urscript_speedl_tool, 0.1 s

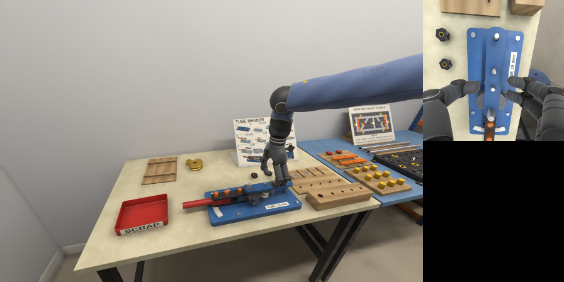R 259 460 552, 1 100 -1, 21 -1 -98, 49, tips 0 -37 159, 15 35 161, -15 35 161. Base. Camera 584, 0 44 90, 100 0 0

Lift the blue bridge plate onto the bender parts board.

speedl(in_tool([0.003, -0.001, 0.085, 0.00, 0.00, 0.00]), a=5)
rq_move(172)
set_thumb([0.000, 0.000, 0.000])
set_index([0.000, 0.000, 0.000])
set_middle([0.000, 0.000, 0.000])
set_base([0.000, 0.000, 0.00])
